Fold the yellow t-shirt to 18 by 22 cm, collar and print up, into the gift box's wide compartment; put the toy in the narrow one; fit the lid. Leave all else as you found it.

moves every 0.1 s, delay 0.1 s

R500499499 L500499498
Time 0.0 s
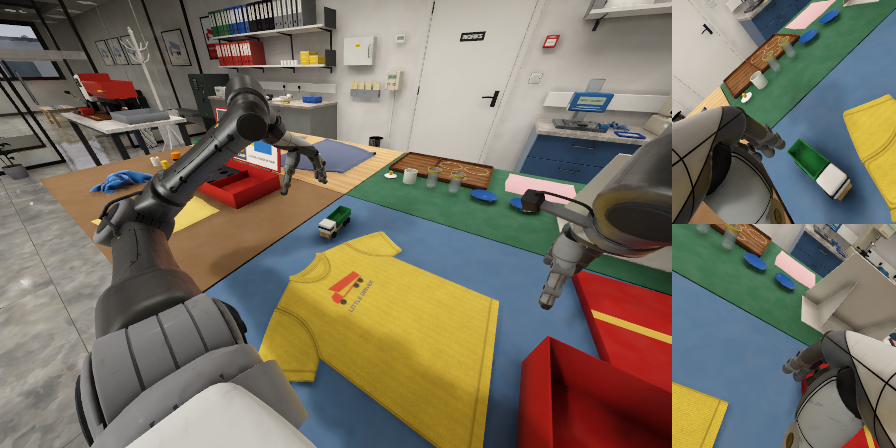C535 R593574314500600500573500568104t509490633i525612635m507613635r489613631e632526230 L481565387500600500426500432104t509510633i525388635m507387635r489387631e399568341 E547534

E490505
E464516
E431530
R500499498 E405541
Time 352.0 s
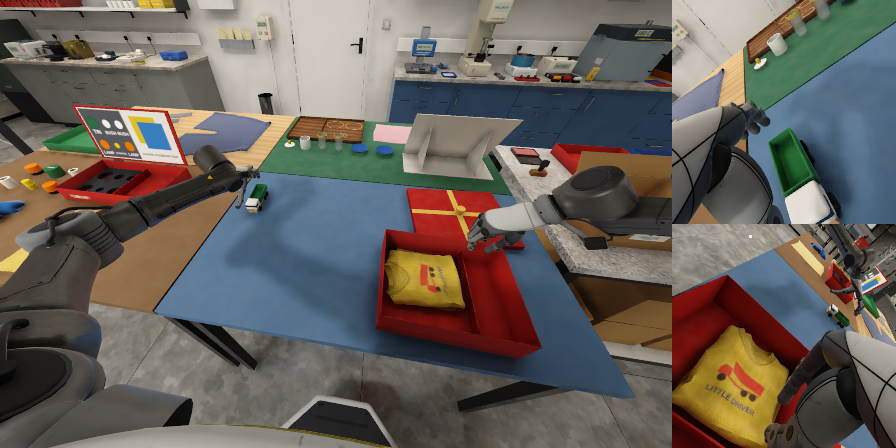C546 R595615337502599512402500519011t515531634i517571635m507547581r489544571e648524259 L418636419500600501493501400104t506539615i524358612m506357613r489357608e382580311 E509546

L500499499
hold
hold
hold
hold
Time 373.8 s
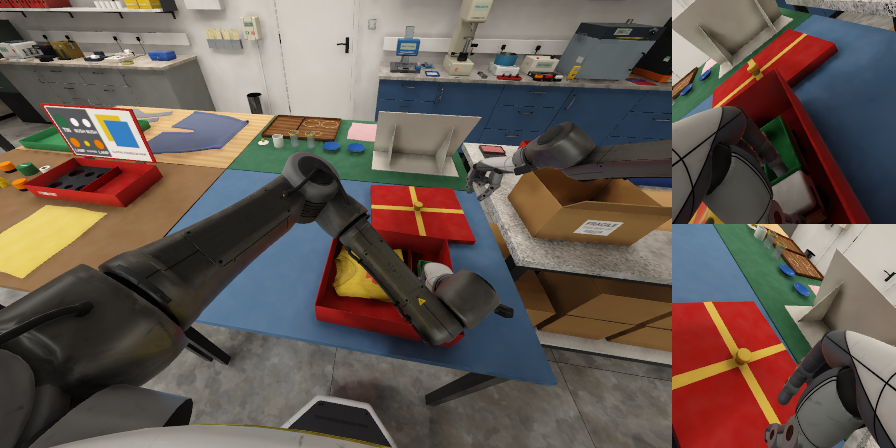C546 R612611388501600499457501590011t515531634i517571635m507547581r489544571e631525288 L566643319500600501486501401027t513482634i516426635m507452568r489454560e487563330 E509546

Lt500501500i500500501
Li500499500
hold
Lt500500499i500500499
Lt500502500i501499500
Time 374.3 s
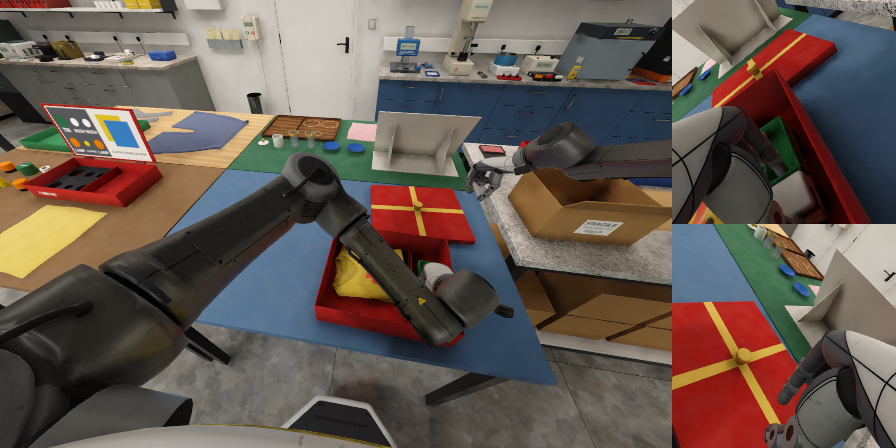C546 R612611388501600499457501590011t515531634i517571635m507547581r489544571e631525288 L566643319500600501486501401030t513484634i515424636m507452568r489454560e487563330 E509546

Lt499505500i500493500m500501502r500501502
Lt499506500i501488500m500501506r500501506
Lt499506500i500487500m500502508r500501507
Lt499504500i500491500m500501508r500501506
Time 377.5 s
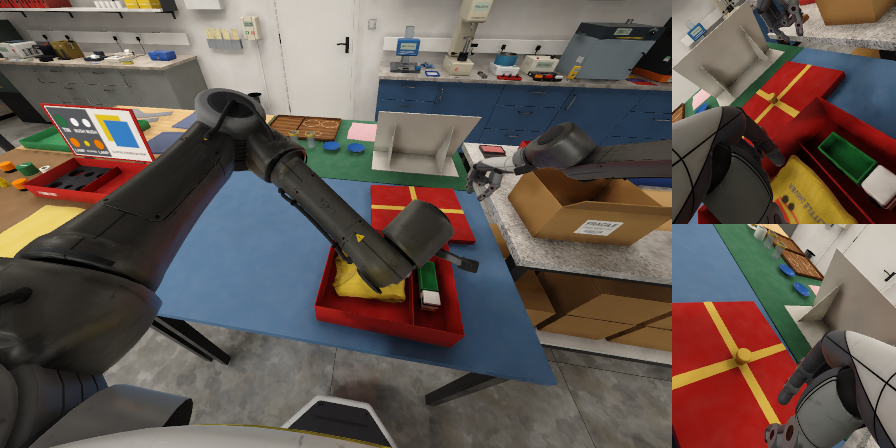C546 R612611388500600499457501590011t515531634i517571635m507547581r489544571e631525288 L543612326500600499458499409044t512491634i516408636m507453580r489456571e457541339 E509546

L453492510500513500500e435492498
L452495510500513501500e435494493
L453496511499514501500e433494488
L454497511500514500500e438494482
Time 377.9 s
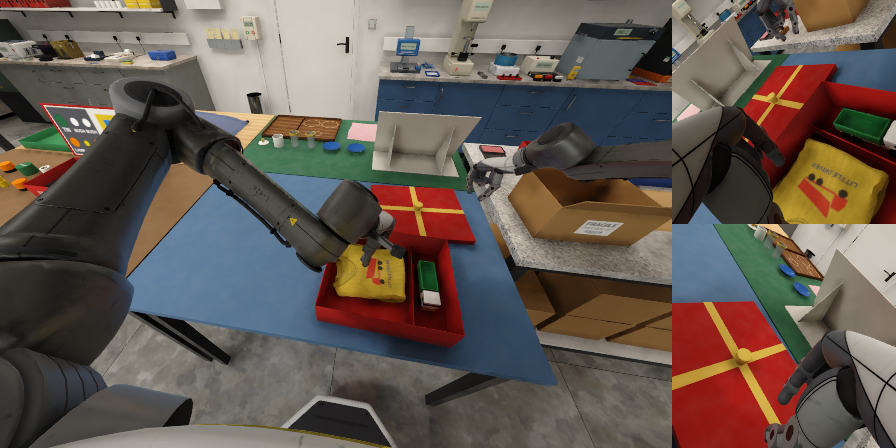C546 R612611388501600499457501590011t515531634i517571635m507547581r489544571e631525288 L521609331499600499438499422044t512491634i516408636m507453580r489456571e422536337 E509546

L456498510500513500500
L457500509500513501500
L457500509501513501500
L457499509502513501500
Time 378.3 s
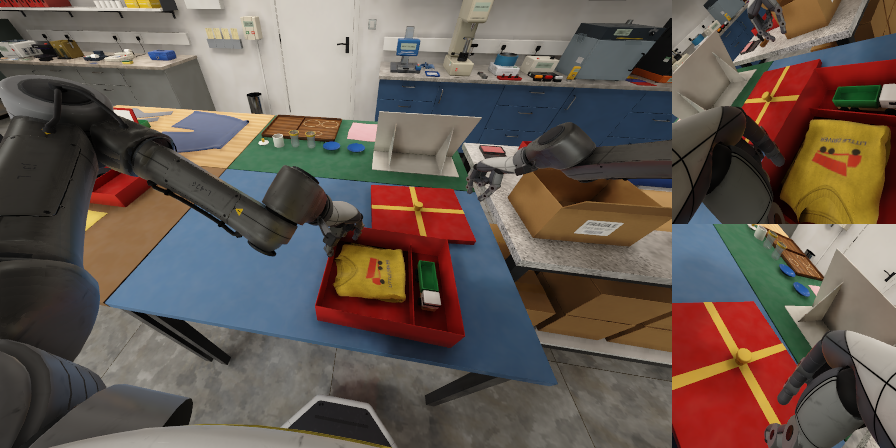C546 R612611388500600499457501590011t515531634i517571635m507547581r489544571e632525288 L502609336498600501423499436044t512491634i516408636m507453580r489456571e397533326 E509546

L458499509502513501500e458485469
L458500509501513501500e466482469
L458500509501513501500
L458499509501513501500
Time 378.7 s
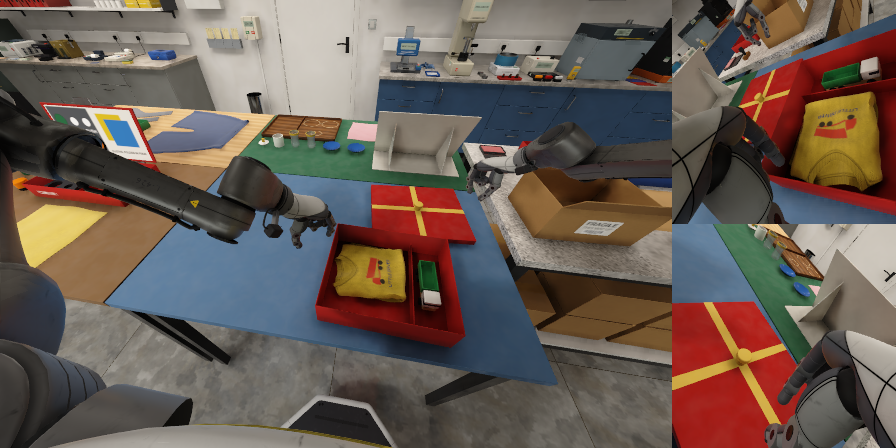C546 R612611388501600499457501590011t515531634i517571635m507547581r489544571e632525288 L486609340497600504413500451044t512491634i516408636m507453580r489456571e384528315 E509546

L458499508501513501500
L459499508501513501500
L461500508502512502500
L465499507502510502500
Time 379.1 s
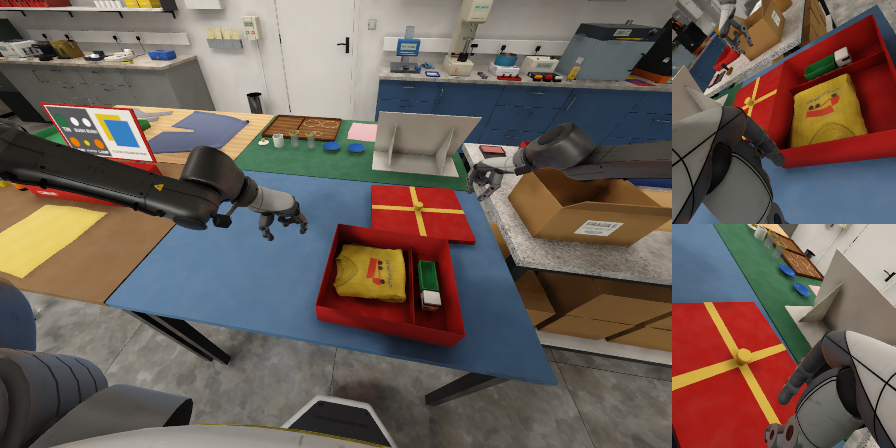C546 R612611389501600499457501590011t515531634i517571635m507547581r489544571e632525288 L468609344498600507405500469044t512491634i516408636m507453580r489456571e374520301 E509546

L469499506501509502500e497486488
L474499505500509502500e497493492
L478500503500508502500e498497495
L483500502500506502500e498500497
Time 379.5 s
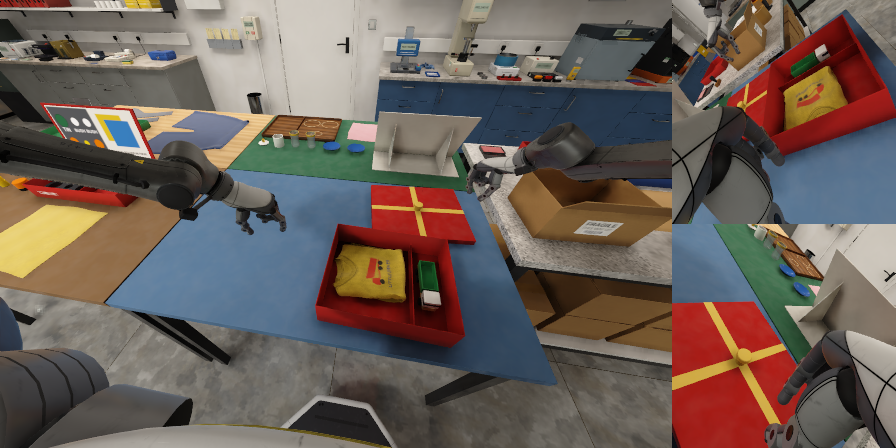C546 R612611389501600499457501590011t515531634i517571635m507547581r489544571e632525288 L455609347498600509402500483044t512491634i516408636m507453580r489456571e370515294 E509546

L487499501500504502500e499500499
L493499500500502501500e501499501
hold
hold
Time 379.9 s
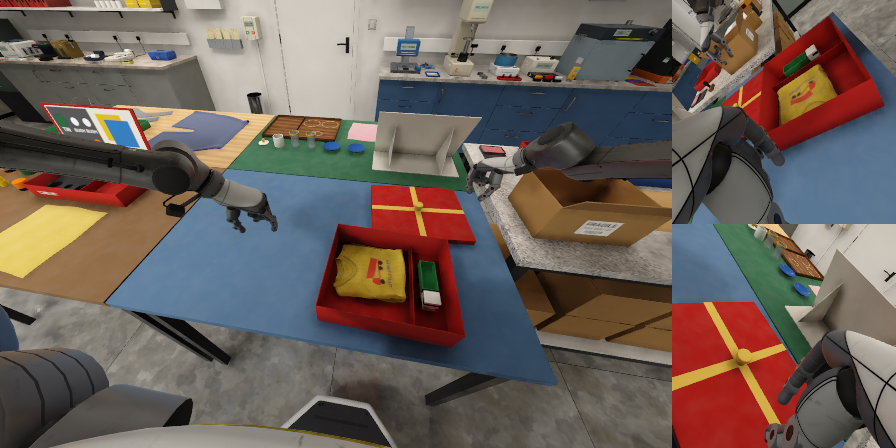C546 R612611389501600499457501590011t515531634i517571635m507547581r489544571e632525288 L450609348498599510401499488044t512491634i516408636m507453580r489456571e369515291 E509546

hold
hold
hold
L505499499500501500500
L511499500
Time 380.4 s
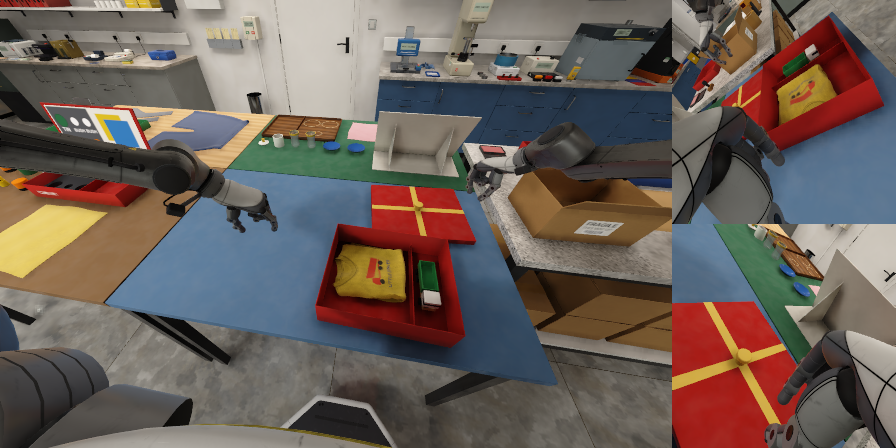C546 R612611389501600499457501590011t515531634i517571635m507547581r489544571e632525288 L450609348497599510401499488044t512491634i516408636m507453580r489456571e369514291 E509546

L516500501500502500500
L520500500
L523501500500502500500
L527502501500503499500
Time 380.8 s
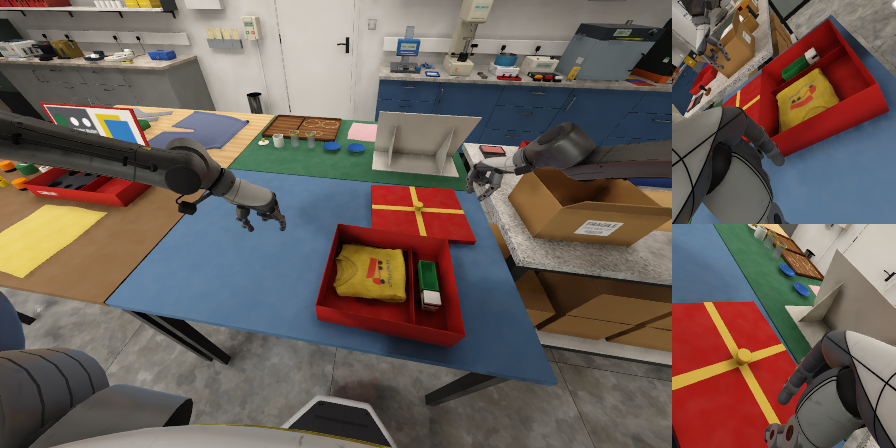C546 R612611389501600499457501590011t515531634i517571635m507547581r489544571e632525288 L456609348498600510401498490044t512491634i516408636m507453580r489456571e373514297 E509546

L531503501501504499500e523497526
L533504501501504499500e528496528
L535504501500504499500e527499527
L535505500500503499500
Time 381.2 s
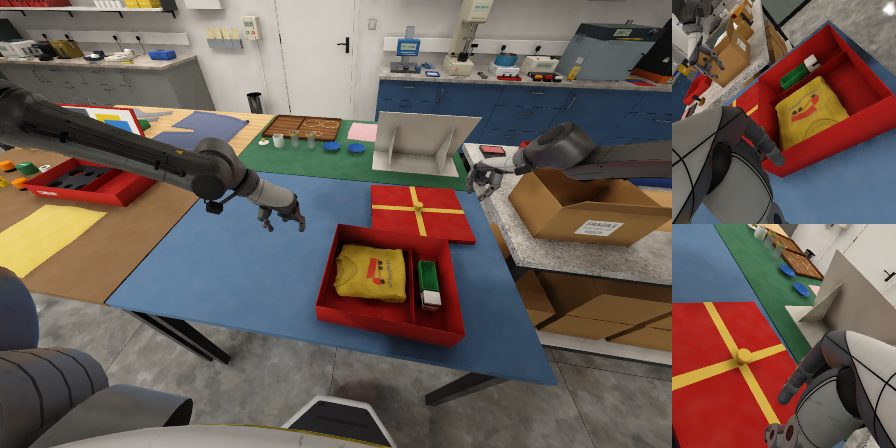C546 R612611389501600499457501590011t515531634i517571635m507547581r489544571e632525288 L470611349499600510400499495044t512491634i516408636m507453580r489456571e382512307 E509546

L533506499501503499500
L533506499501504499500
L533507499501504499500
L533507499500504499500
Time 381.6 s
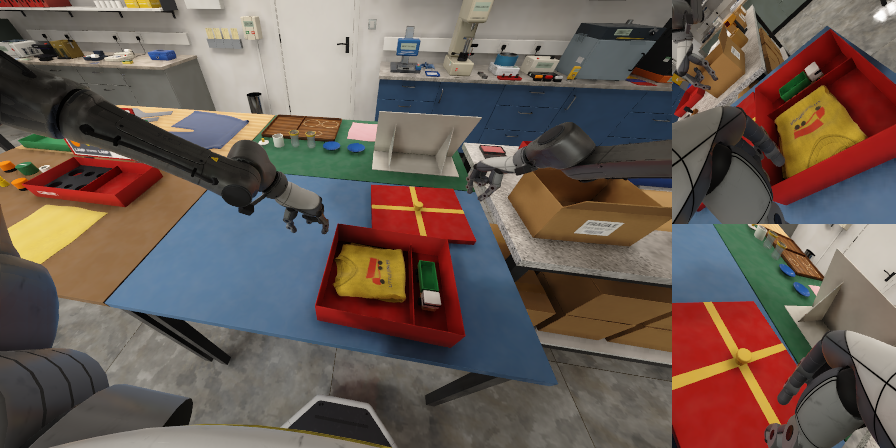C546 R612611388501600499457501590011t515531634i517571635m507547581r489544571e632525288 L485613350499600510400499501044t512491634i516408636m507453580r489456571e393514317 E509546

L535507499500504499500e533508522
L537509499501505499500e533508521
L538511498501505499500
L537512498501505500500
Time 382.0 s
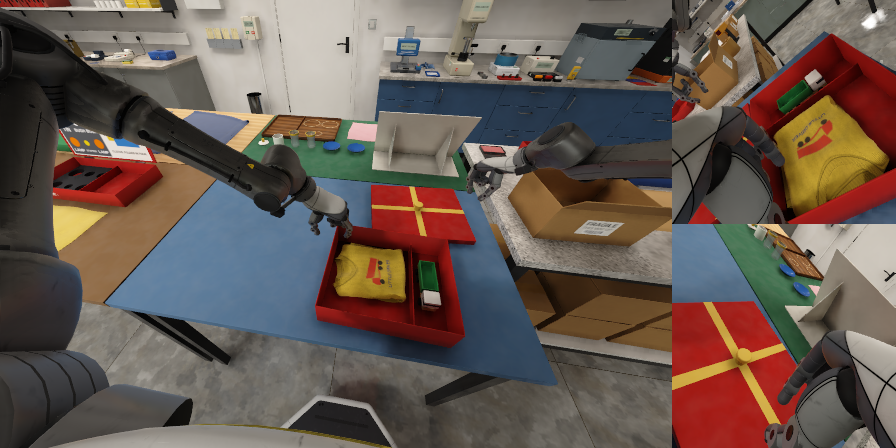C546 R612611388501600499457501590011t515531634i517571635m507547581r489544571e632525288 L501617350501600510400500508044t512491634i516408636m507453580r489456571e406517327 E509546

L535513498501505500500
L532514497500504499500
L526516497500504499500
L520518497501505499500
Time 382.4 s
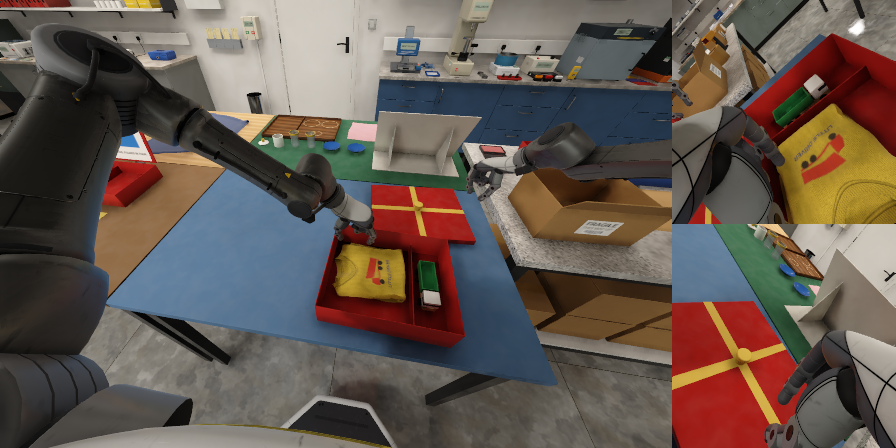C546 R612611388501600499457501590011t515531634i517571635m507547581r489544571e631525288 L518624350501600509401500516044t512491634i516408636m507453580r489456571e424525335 E509546

L514523497
L509527497
L505529497
L502529498
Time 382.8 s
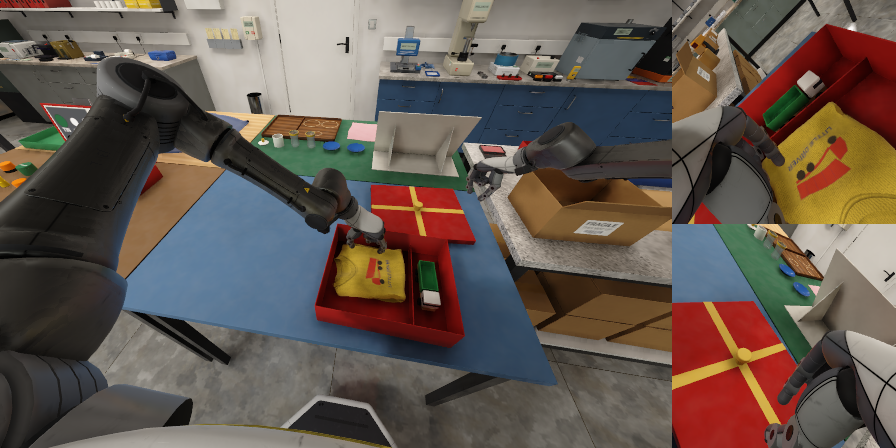C546 R612611388501600499457501590011t515531634i517571635m507547581r489544571e631525288 L524634349501600510402500519044t512491634i516408636m507453580r489456571e428533338 E509546

L500526498
L499520499
L499515499
L499511498
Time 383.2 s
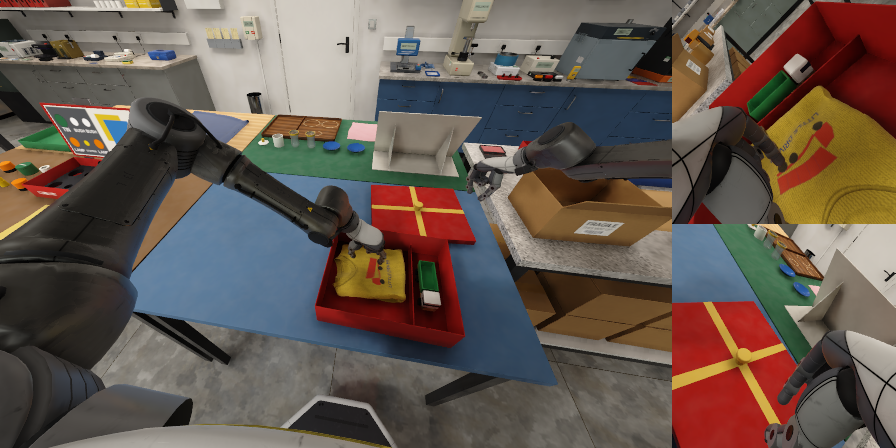C546 R612611388501600499457501590011t515531634i517571635m507547581r489544571e631525288 L525645349502600510402500519044t512491634i516408636m507453580r489456571e428545339 E509546

L499506498
hold
hold
Lt500498500i501503500m500500499
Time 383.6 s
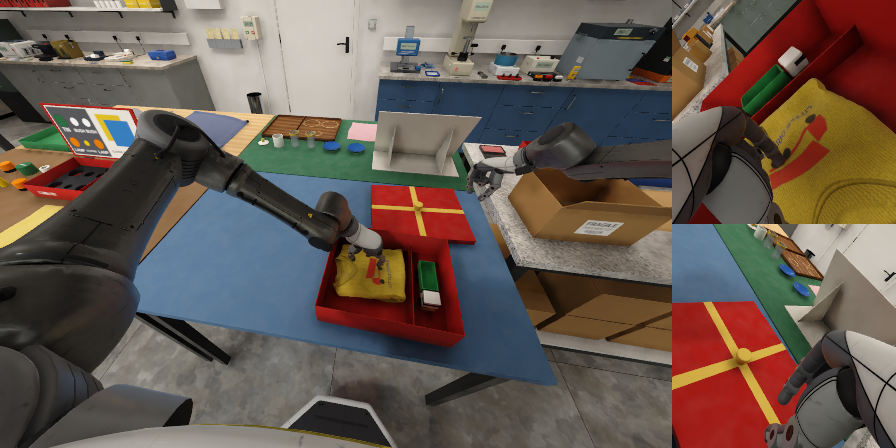C546 R612611388501600499457501590011t515531634i517571635m507547581r489544571e632525288 L525648349502599510402500519044t512491634i516408636m507453580r489456571e428549339 E509546

Lt500494500i501507500m500500497r500500497
Lt500500501i500499500m500499500r500501500
Lt500502500m500500501
L498499498r500500502
hold
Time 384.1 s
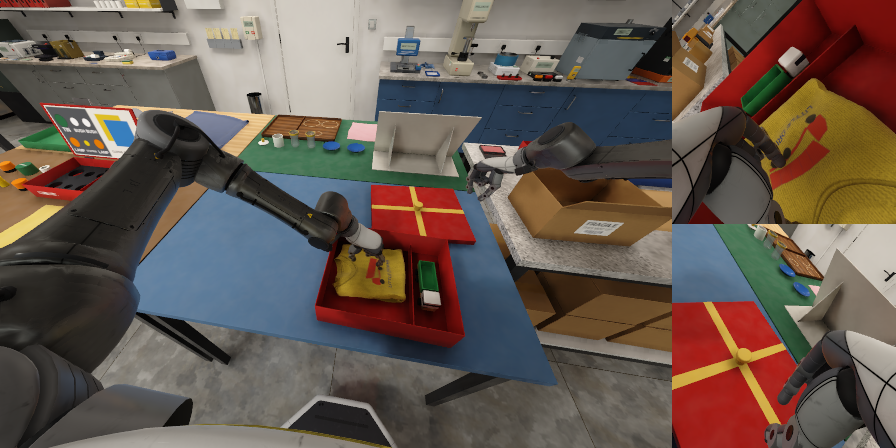C546 R612611388501600499457501590011t515531634i517571635m507547581r489544571e631525288 L525648349502599510402500519042t512489635i516409636m507453580r489457570e428549339 E509546

hold
hold
L499500498
L499501498
L499502499
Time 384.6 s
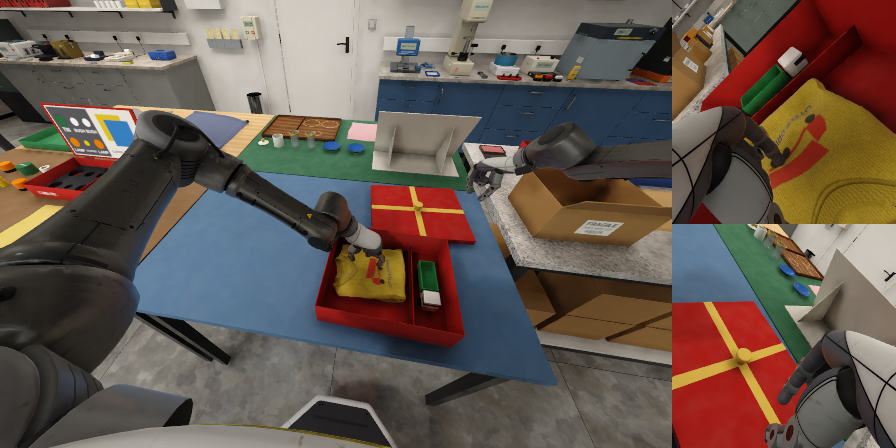C546 R612611388501600499457501590011t515531634i517571635m507547581r489544571e631525288 L525648349502599510402500519044t512490634i516408636m507453580r489456571e427549339 E509546

L499502499
L499502498
hold
L499501499
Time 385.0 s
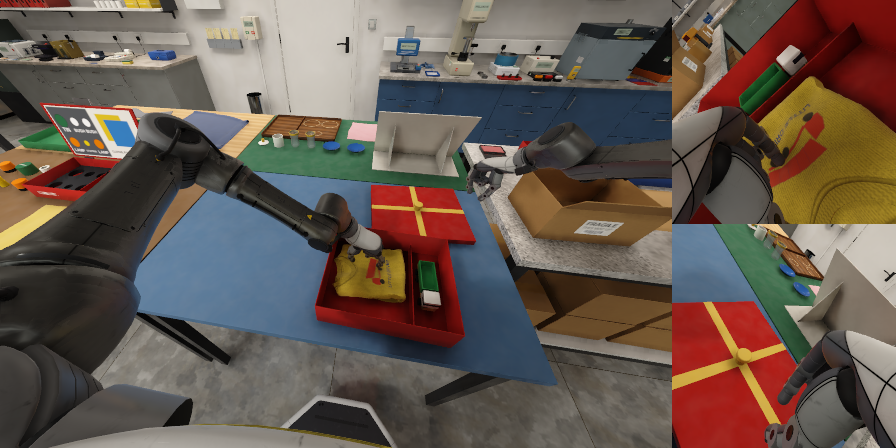C546 R612611388501600499457501590011t515531634i517571635m507547581r489544571e631525288 L525649349502599510402500519044t512490634i516408636m507453580r489456571e427550339 E509546

L499502499
hold
hold
L499500499
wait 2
L499500499500501500500
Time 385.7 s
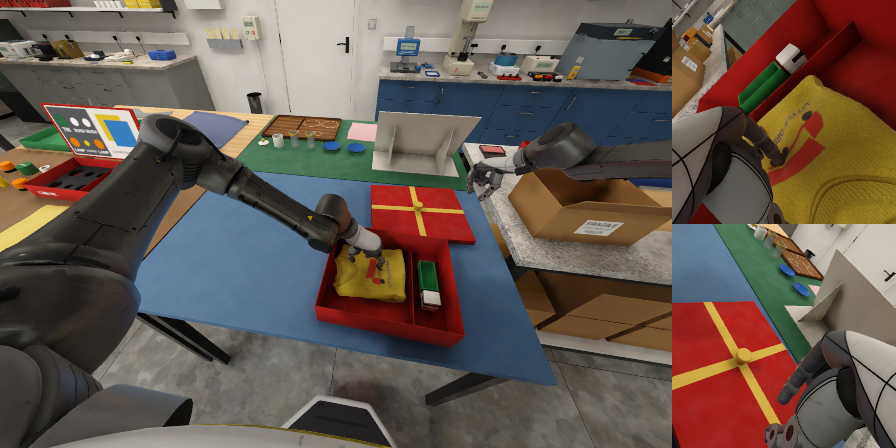C546 R612611388501600499457501590011t515531634i517571635m507547581r489544571e631525288 L525650349502599510402500519044t512490634i516408636m507453580r489456571e428550339 E509546

L499501501
L500502502500501500500
L500502502
L500502502500501501500
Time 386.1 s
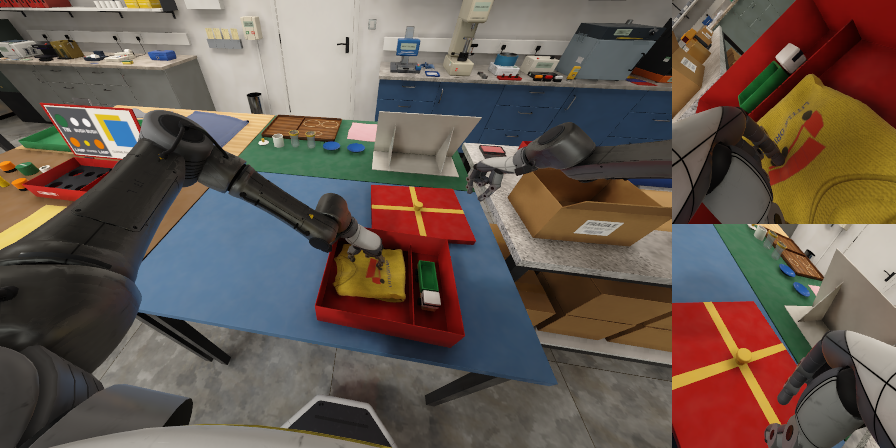C546 R612611388501600499457501590011t515531634i517571635m507547581r489544571e632525288 L525650350503599510402501521044t512490634i516408636m507453580r489456571e430549339 E509546

L499501502
L499501502500501500500
L499502503
L499501503501501501500
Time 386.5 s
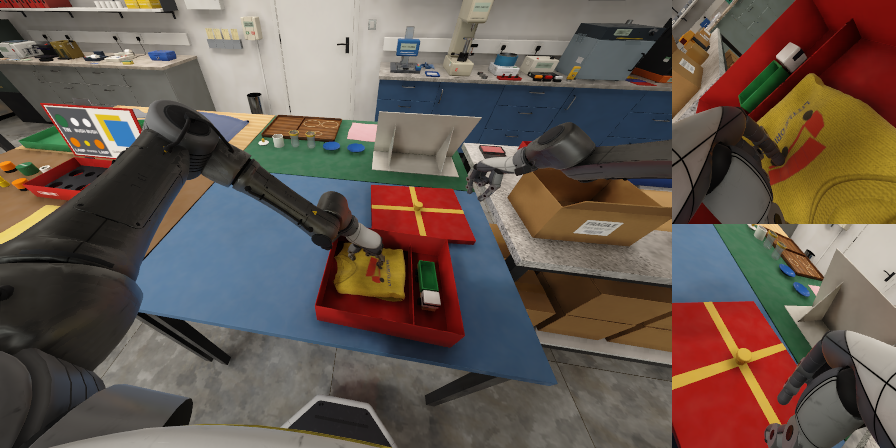C546 R612611388501600499457501590011t515531634i517571635m507547581r489544571e631525288 L525650351503600509403501522044t512490634i516408635m507453580r489456571e433545340 E509546

L500501502501501501500
L500502501500501500500
L499501502
L499501502501501501500
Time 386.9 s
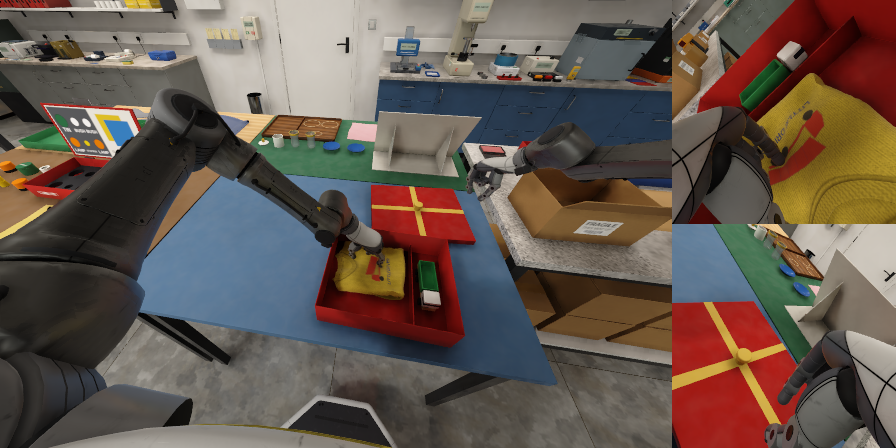C546 R612611388501600499457501590011t515531634i517571635m507547581r489544571e632525288 L526650353503600509403501524044t512490634i516408635m507453580r489456571e438540340 E509546

L500501501
L500501500500501501500
L499501499i500501499
hold
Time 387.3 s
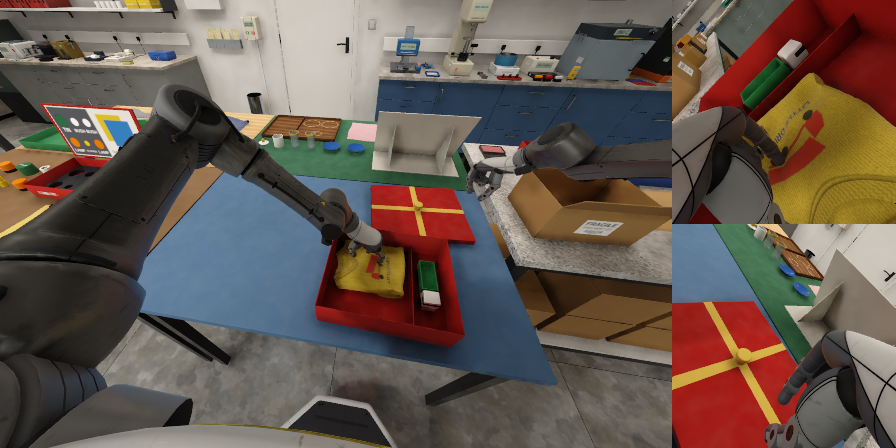C546 R612611388501600499457501590011t515531634i517571635m507547581r489544571e631525288 L526650354503599510403500526044t512490634i516408635m507453580r489456571e439540340 E509546

hold
hold
L499495499i499501501
L499489498
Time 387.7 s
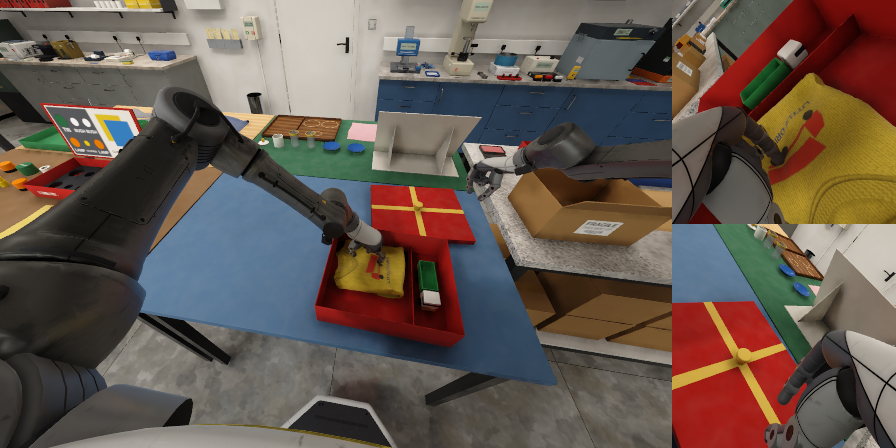C546 R612611388501600499457501590011t515531634i517571635m507547581r489544571e631525288 L526651354503600510403500526044t512490634i517408634m507453580r489456571e438541340 E509546

L498482497i499501501
L498476497
L497470496i501500500
L495466495
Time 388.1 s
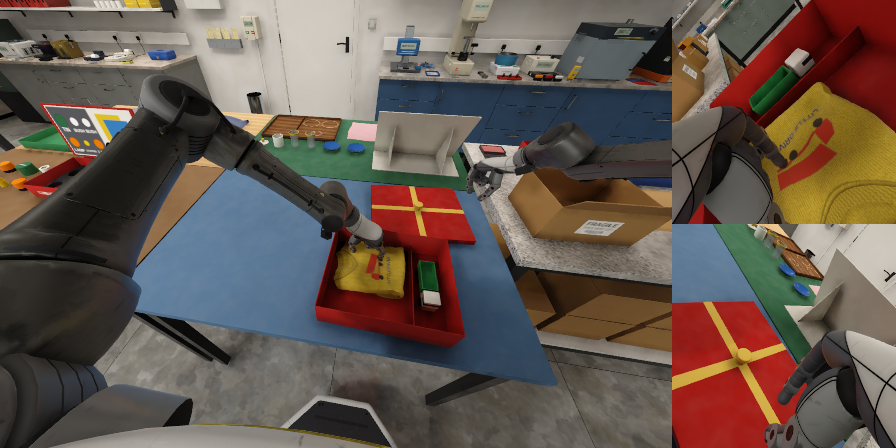C546 R612611388501600499457501590011t515531634i517571635m507547581r489544571e631525288 L526643354503599510403500526044t512491634i515408636m507453580r489456571e436536339 E509546

L489462496e483479494
L483462497500499500500e477479492
L479467496e473488492
L476475496499499500500e470492491
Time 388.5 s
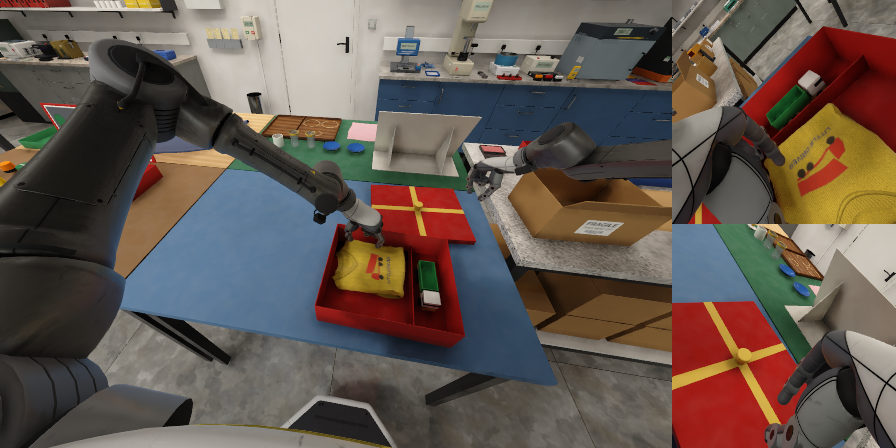C546 R612611388500600499457501590011t515531634i517571635m507547581r489544571e631525288 L521627353503599510403500525044t512491634i517408635m507453580r489456571e428525336 E509546

L472482497499498498500
L467487497499497497500
L462490496499496497500
L459491496499495497500e458501482
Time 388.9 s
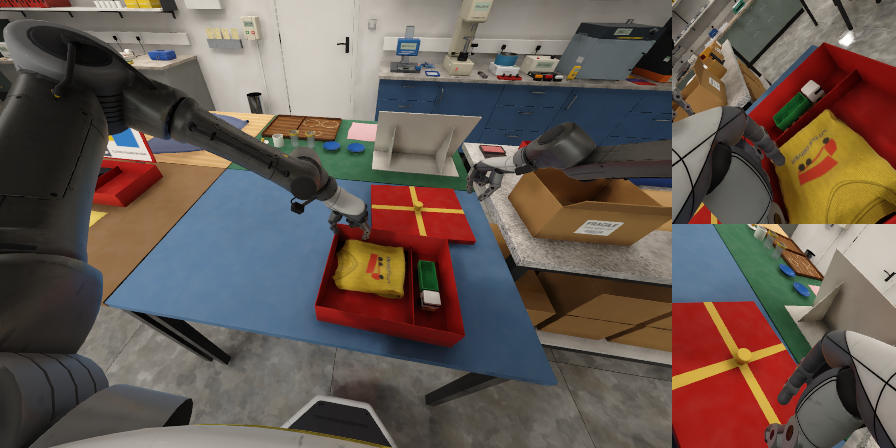C546 R612611388500600499457501590011t515531634i517571635m507547581r489544571e631525288 L509619352505599510402503522044t512491634i517408635m507453580r489456571e413521331 E509546

L457493496499495497500e459503480
L457495495499496497500e459507478
L459497493499497497500
L461499492499498498500
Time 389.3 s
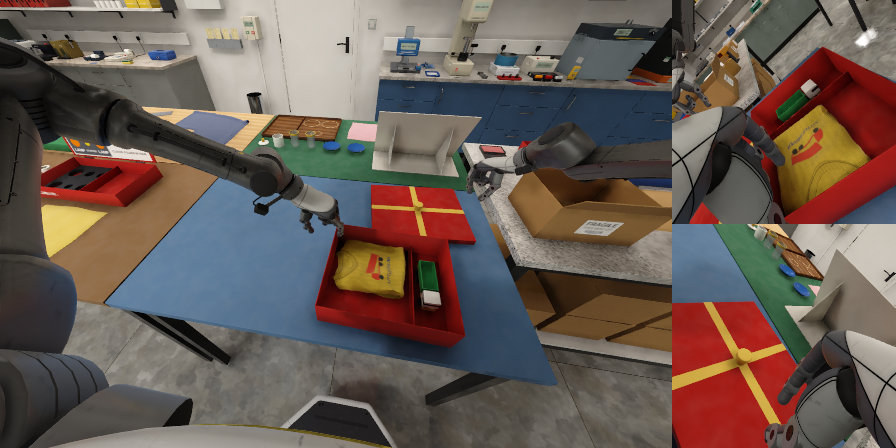C546 R612611388500600499457501590011t515531634i517571635m507547581r489544571e632525288 L491615351510599509401508515044t512491634i517408635m507453580r489456571e394521321 E509546

L462501491499499498500
L463504490
L465505488499500499500e476508478
L468506487499500498500e479506479
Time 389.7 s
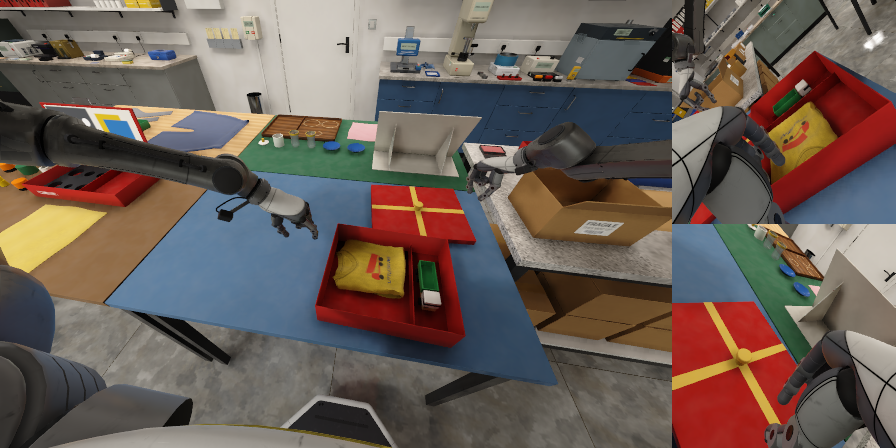C546 R612611388501600499457501590011t515531634i517571635m507547581r489544571e632525288 L473616347513599509402512513044t512491634i517408635m507453580r489456571e376526306 E509546

L472506489
L476507490
L482506492499500500500
L487504493
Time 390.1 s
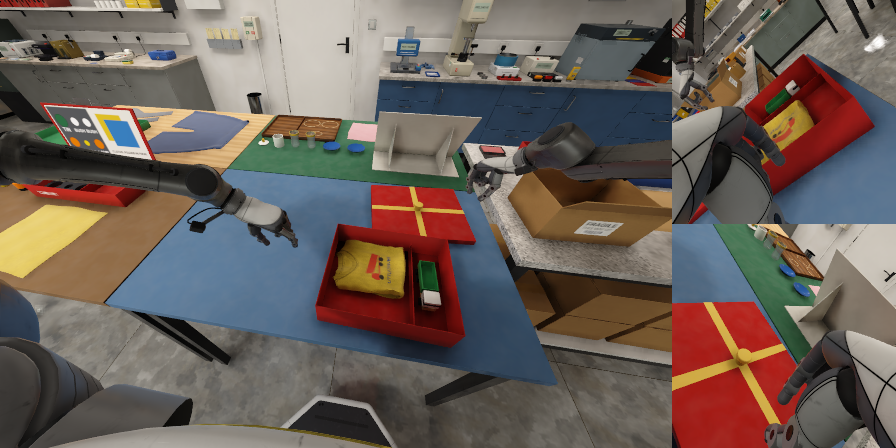C546 R612611389501600499457501590011t515531634i517571635m507547581r489544571e632525288 L462619343515598509402514513044t512491634i517408635m507453580r489456571e370528300 E509546

L493502496500500499500
L498500498
hold
hold
